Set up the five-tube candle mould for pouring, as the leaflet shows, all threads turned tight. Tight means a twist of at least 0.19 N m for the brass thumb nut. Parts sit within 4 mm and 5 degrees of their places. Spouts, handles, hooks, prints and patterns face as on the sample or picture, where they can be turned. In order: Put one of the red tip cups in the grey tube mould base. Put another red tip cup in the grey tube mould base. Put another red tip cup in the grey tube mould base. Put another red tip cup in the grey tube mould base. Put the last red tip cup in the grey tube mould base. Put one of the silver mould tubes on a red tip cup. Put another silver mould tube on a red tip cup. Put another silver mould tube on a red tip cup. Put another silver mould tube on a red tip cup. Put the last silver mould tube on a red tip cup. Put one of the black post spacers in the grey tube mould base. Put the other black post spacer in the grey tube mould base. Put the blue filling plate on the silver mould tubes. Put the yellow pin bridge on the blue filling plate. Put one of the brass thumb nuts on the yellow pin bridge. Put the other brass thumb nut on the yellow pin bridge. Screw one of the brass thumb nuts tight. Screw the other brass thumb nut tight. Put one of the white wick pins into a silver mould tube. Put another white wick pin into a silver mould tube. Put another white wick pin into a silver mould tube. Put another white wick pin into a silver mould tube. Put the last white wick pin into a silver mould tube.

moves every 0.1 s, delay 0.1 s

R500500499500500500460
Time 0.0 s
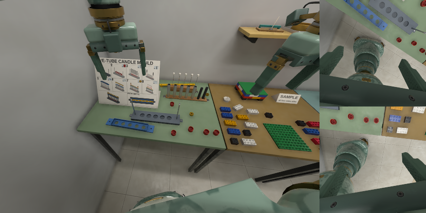C548 R577547305500600501598500519110e618486244 L474546323500600500598500521110e417501280

R499505501500500500460 L494499500
R498514503500500500460 L485499500
R497527506500501500474 L471498501
R496540508 L458498502
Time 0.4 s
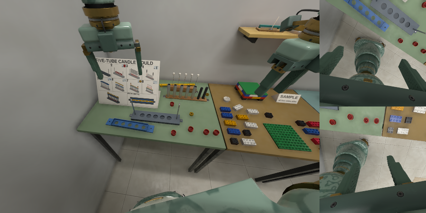C548 R577551306500600500598500519044e618487246 L470546323500600500598500521110e414501279

R496549510500501500500 L450498502
R495552511500501499500 L446499502
R495553512501502499500e505521534 L444499502
R495554512 L444500502
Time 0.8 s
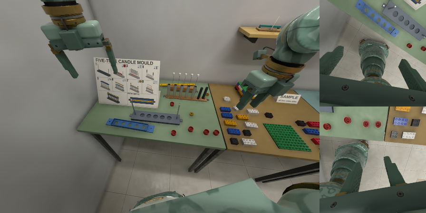C548 R575575311501600500599500517044e622495261 L445545324501600500598499521110e398505271

R495554512501501500500 L445501502
R496554513500502500500 L445501502
R496554513 L450501502
R496554513501501500500 L457502502
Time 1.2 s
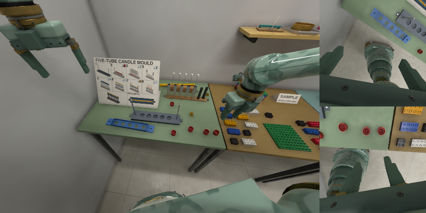C548 R573595316500600499599500515044e621502273 L425545326501600500598499521110e390508266

R496553513501501500500 L468501501
R496553513501502500500 L479500501e494507497
R496548512 L488500500
R497541511
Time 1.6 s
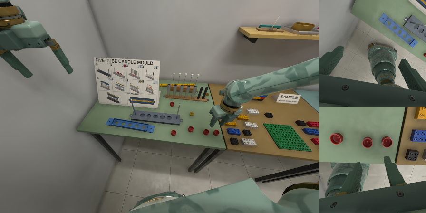C548 R571618321500600499599500513044e615512289 L412546327501600500598499521110e385511262

R498530508 L500499499500500501500
R499520506
R499511504501501500500
R499504501
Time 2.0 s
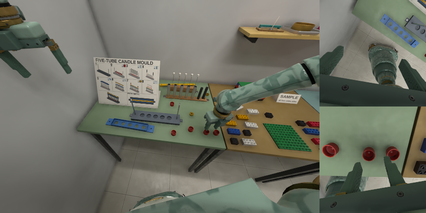C548 R570630324500600499599500513044e609520297 L412546326500600500598500521110e385511262

R500500500501500500500
hold
hold
hold
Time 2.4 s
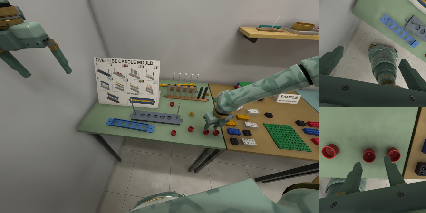C548 R570631324500600500599500513044e609520298 L412546326500600500598500521110e385511262

R497506500
R495512500e495511507
R495518500 L500500500
R497520500
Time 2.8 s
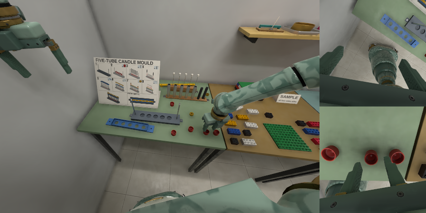C548 R568634324500600500599500513044e608522300 L412546327500600500598500521110e385511262

R499517500
R500511500
R500506500
hold
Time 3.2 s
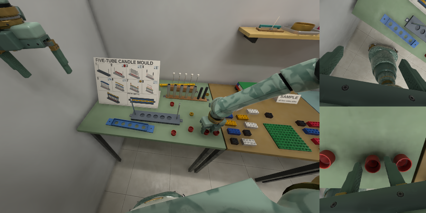C548 R568641324500600500599500512044e605527303 L412546327500600500598500521110e385511262

hold
R500499499500500500481
hold
hold
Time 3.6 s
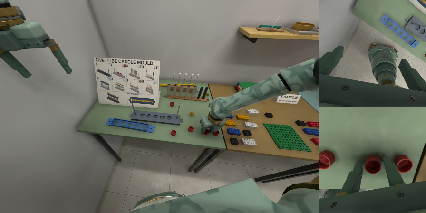C548 R567641324500600500599500513029e605528303 L412546327500600500598500521110e385511262

hold
R501498500
R500492500
R500483499
R500471499
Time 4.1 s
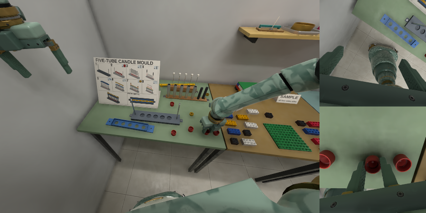C548 R567639324500600500599500513029e606525302 L412546327500600500598500521110e385511262

R499461499
R499455500
R499455499e511475481
R499460499e509480483
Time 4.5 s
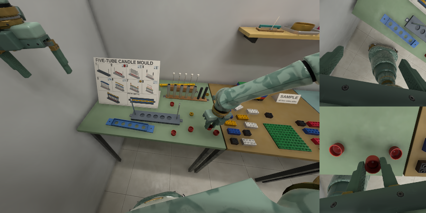C548 R568625324500600501599500513029e609517297 L412546327500600500598500521110e385511262

R500468499e507485486
R500477500
R500485500
R500492500
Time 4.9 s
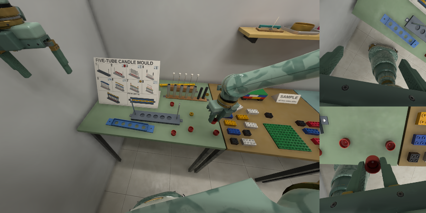C548 R567611324500600501599500513029e612510290 L412546327500600500598500521110e385511262

hold
R500500499
hold
hold
R502499500500501500500
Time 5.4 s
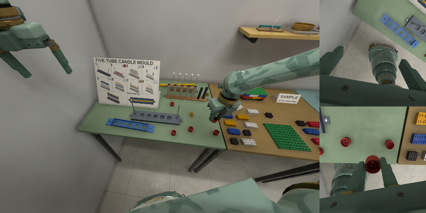C548 R567609324500600500599500513029e612509289 L412546327500600500598500521110e385511262

R506498501500502500500
R511496501500504500500
R517495501500506500500
R522495501500508500500
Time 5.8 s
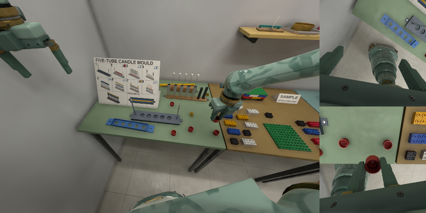C548 R570608325500600500600500510029e614509288 L412546327500600500598500521110e385511262

R526495501500511500500
R530495499500513500500
R531496496500514500500e519509477
R532500493500515499500e520514476
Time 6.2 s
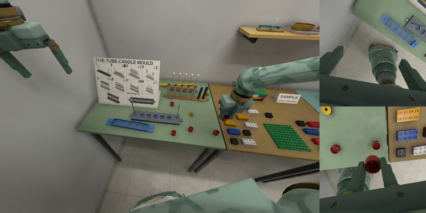C548 R581606325500600500600500494029e621510280 L412546327500600500598500521110e385511262

R530505490500517499500e521519474
R522511487500517499500e522531474
R512513488500513499500e520544478
R503513492500508499500e516551482
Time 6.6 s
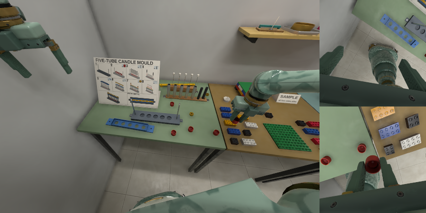C548 R593608322500600500595500470029e630520269 L412546327500600500598500521110e385511262

R499510494500506499500e510550486
R497509496500504500500e505541490
R494509497500503500500e501528496 Le499500500
R490511496500503500500e498521500
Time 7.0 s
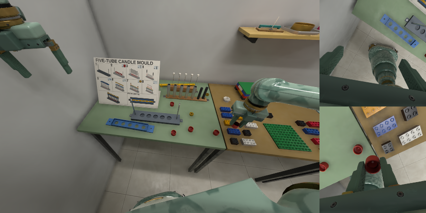C548 R593613319500600500592500460029e635542262 L412546327500600500598500521110e385511262

R484513497e497521504
R478514498500501500500e494525509
R471516499500500500500e491526515
R465513502500498500500e487524521
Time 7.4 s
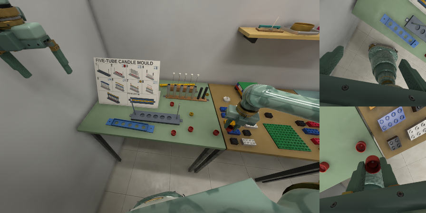C548 R587618318500600500591500458029e633550264 L412546327500600500598500521110e385511263

R459511503500495500500e483524526
R455508505500493500500e479522530
R453504506500491500500e476517533
R453500507500489500500e474510535
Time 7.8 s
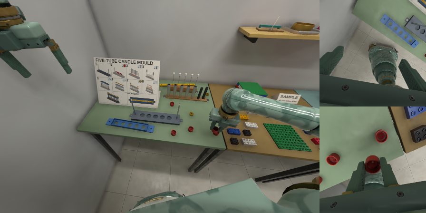C548 R570623319500600500593500463029e626560275 L412546327500600500598500521110e385511262

R453497507500488501500e473504535
R455494507500487501500e472499534
R458491507500486500500e473495532
R462488507501486500500e473491530
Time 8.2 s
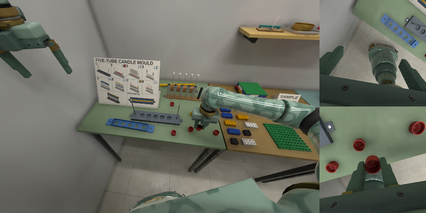C548 R548623323500600499598500482029e611562294 L412546327500600500598500521110e385511262

R466487507500487500500e475487526
R472487507500488501500e477485522
R476487507500490501500e481485518
R481488507500491500500e484487514
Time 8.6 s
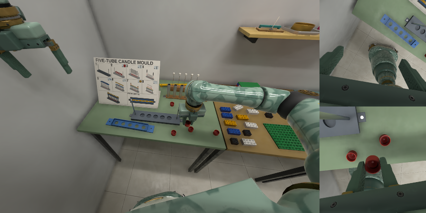C548 R535617326500600500600500501029e602556304 L412546327500600500598500521110e385511262

R486489507500492500500e487488510
R490491505500494500500e491490507
R494494502e495493505
R497496501500499500500
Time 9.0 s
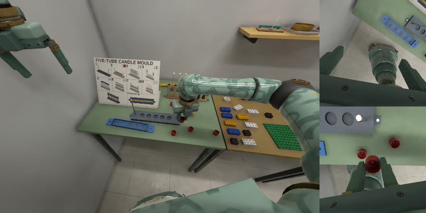C548 R529614328500600500599500511029e598553307 L412546327500600500598500521110e385511262

R499499500500499500500
R500499500
hold
hold
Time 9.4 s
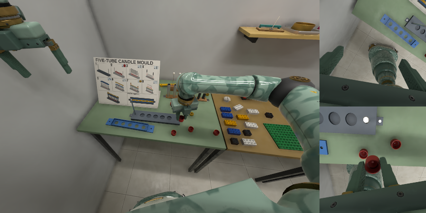C548 R528612329500600500599500513029e597551308 L412546327500600500598500521110e385511262

hold
R493500503
R484500506
R473501510
R465503515
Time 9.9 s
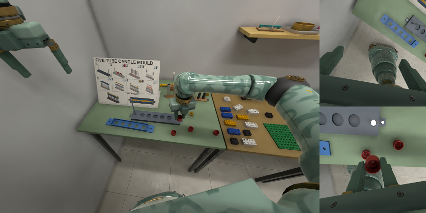C548 R525613330500600500599500513029e593552309 L412546327500600500598500521110e385511262

R461507521
R463512525501500501500
R471520529
R481525531
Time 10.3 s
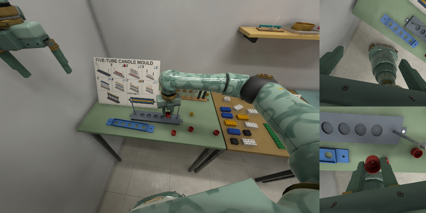C548 R510616339501600499599500512029e577554314 L412546327500600500598500521110e385511262

R490525528
R495521523
R499516516
R500510510
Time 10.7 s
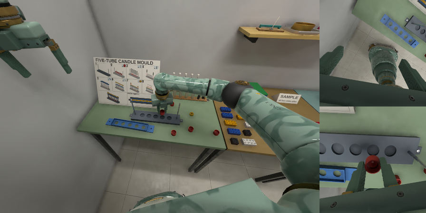C548 R504626351500600499599500512029e565560315 L412546327500600500598500521110e385511262

R501505505
hold
hold
hold
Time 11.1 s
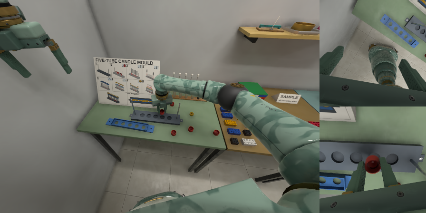C548 R504629354500600500599500512029e564562314 L412546327500600500598500521110e385511262

hold
R500505498
R501511495
R502514494
R502514495
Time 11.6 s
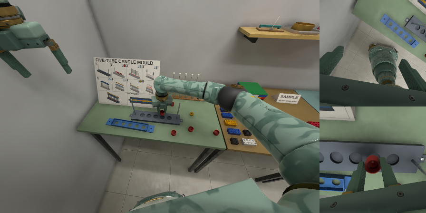C548 R504632352500600500599500512029e564564313 L412546327500600500598500521110e385511262

R501513496
R500511498
R500509499
R500507500
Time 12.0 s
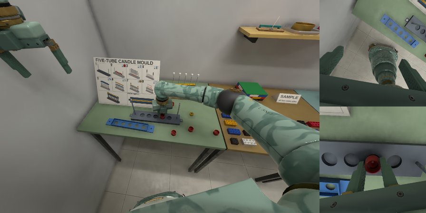C548 R505637351500600500599500512029e564566313 L412546327500600500598500521110e385511262

R500505500
hold
R500500499
hold
R500500499500500500510
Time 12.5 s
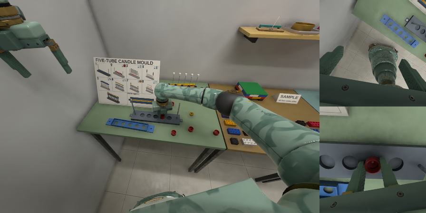C548 R505639351500600501599500512029e563567312 L412546327500600500598500521110e385511262

R500500499500500500508
R500498500
R500490500
R499481498
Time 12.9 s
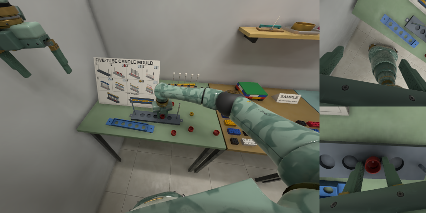C548 R505639351500600500599500512037e563567312 L412546327500600500598500521110e385511262

R497470490499497500500
R495463481498494499507
R498462471497490499500
R506467465496487499500
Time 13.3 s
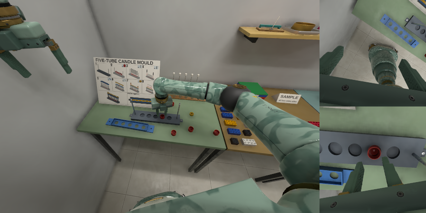C548 R503628347500600499599500517044e566562314 L412546327500600500598500521110e385511262

R524480470495486498500
R542493479495485498500
R552503486495486498500
R555508489495487498500
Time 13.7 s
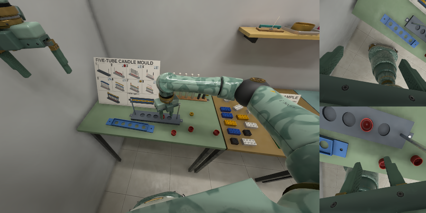C548 R513619335503600495593500536044e579557314 L412546327500600500598500521110e385511262

R555509491496488497500
R555509492496488497500
R555510492496488498500
R555509492496489498500
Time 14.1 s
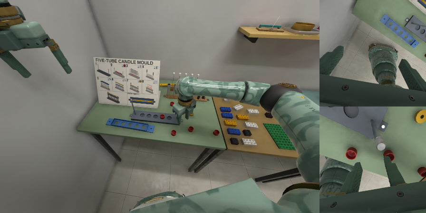C548 R536622331507599491585499553044e596557306 L412546327500600500598500521110e385511262

R555509492497489498500
R554509492497488497500
R553510491496487497500
R551510491496488498500
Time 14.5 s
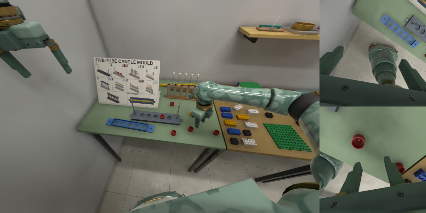C548 R562627328513598488573499569044e614557293 L412546327500600500598500521110e385511262

R545509492497490498500
R537507492499493498500
R525506493499496499500
R516504495499497499500
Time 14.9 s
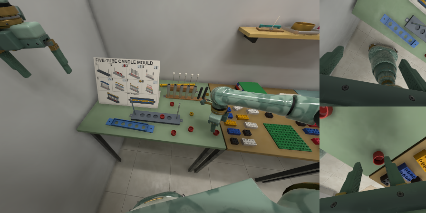C548 R578630324516598486564500577044e621555286 L412546327500600500598500521110e385511262

R508502498
hold
hold
hold
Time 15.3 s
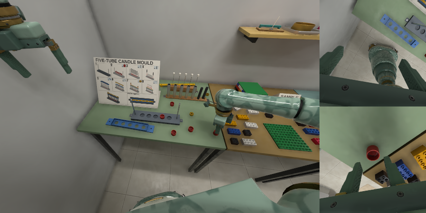C548 R583632323517597486561500579044e622555284 L412546327500600500598500521110e385511262

R500505500
R501511500
R501516500
R500518499
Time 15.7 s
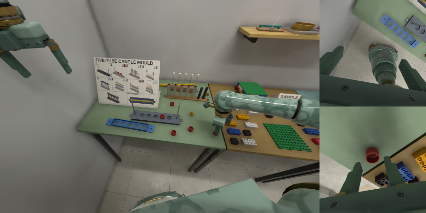C548 R583635324517597486562500579044e622556284 L412546327500600500598500521110e385511262

R500514500
R500509499
R500504500
hold
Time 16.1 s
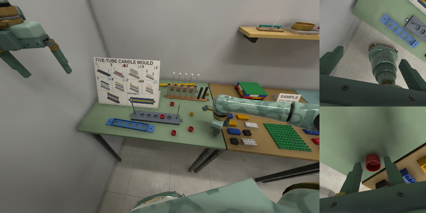C548 R583640323518597486561500579044e621558285 L412546327500600500598500521110e385511262

hold
R500500499500500500481
hold
hold
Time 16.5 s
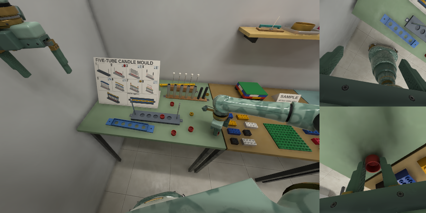C548 R583641324517597486561500579028e621559285 L412546327500600500598500521110e385511262

hold
R500498500
R500491500
R499481500
R497467500
R493457500
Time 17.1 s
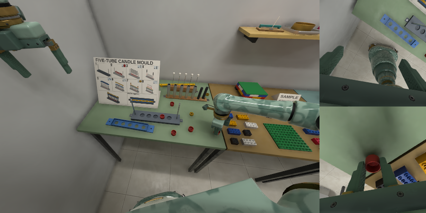C548 R583635323517598486561500579028e622555284 L412546327500600500598500521110e385511262

R483455501500500500500
R472458501
R460468501
R451480501
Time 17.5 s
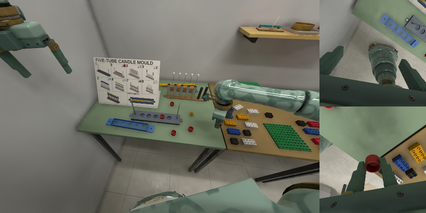C548 R576619324517598487561500579028e621551287 L412546327500600500598500521110e385511262

R447490501500500500500
R445497501
R445500501
R446501503501500500500
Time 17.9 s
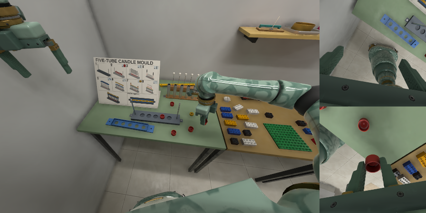C548 R554613324518597486561500579028e608552300 L412546327500600500598500521110e385511262

R447503508
R449507513
R454511521
R459515529
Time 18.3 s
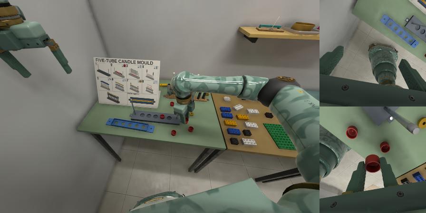C548 R531615328518597486562500579028e589554311 L412546327500600500598500521110e385511262

R467518535
R474520538
R482519535
R487517529
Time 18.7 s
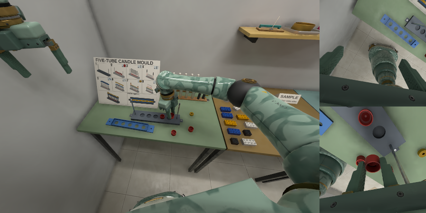C548 R516622342518597485562500579028e568559315 L412546327500600500598500521110e385511262

R492512522
R496508514
R499503507
hold
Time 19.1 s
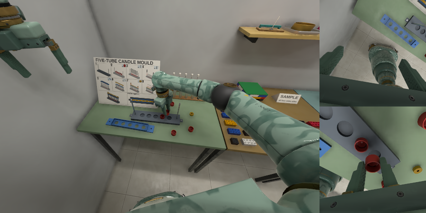C548 R512628352518597486562500579028e557562314 L412546327500600500598500521110e385511262

R501500501
hold
hold
R504505497
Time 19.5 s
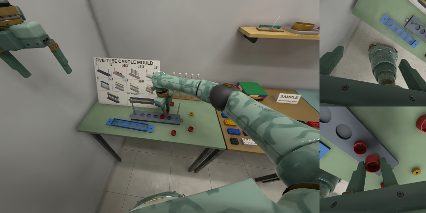C548 R512628353517598487562500579028e556562314 L412546327500600500598500521110e385511262

R508510494
R509514492
R508515493
R505513495
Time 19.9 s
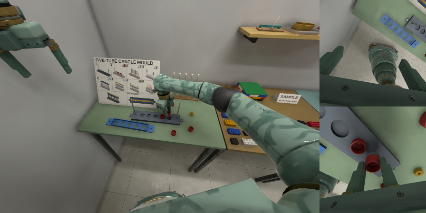C548 R514632351517598487562500579028e559564314 L412546327500600500598500521110e385511262

R503511497
R501510499
R500508500
R500505500
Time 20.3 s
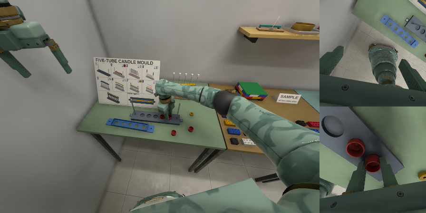C548 R516638350518598487562500579028e560568312 L412546327500600500598500521110e385511262

hold
hold
R500500499500500500510
R500500499500500500508
